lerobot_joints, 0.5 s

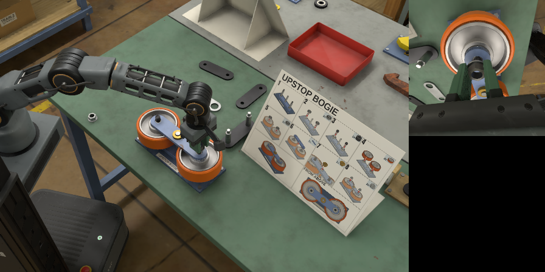R joints 86 52 52 0 75 -146, 104 -604 139, 1 -1 -100, -86 51 -1, 23. Torso joints 505. Base. Camera -725 -828 1229, 61 15 -78, 24 -97 0
{"j1.pos": 85.9, "j2.pos": 51.9, "j3.pos": 52.2, "j4.pos": 0.3, "j5.pos": 75.4, "j6.pos": -145.6, "grip.pos": 25, "t1.pos": 505.4, "forward.pos": 0.0, "left.pos": 0.0, "turn_left.pos": 0.0}

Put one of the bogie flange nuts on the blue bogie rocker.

{"j1.pos": 85.9, "j2.pos": 52.2, "j3.pos": 53.8, "j4.pos": 0.3, "j5.pos": 73.6, "j6.pos": -145.6, "grip.pos": 12, "t1.pos": 505.4, "forward.pos": 0.0, "left.pos": 0.0, "turn_left.pos": 0.0}
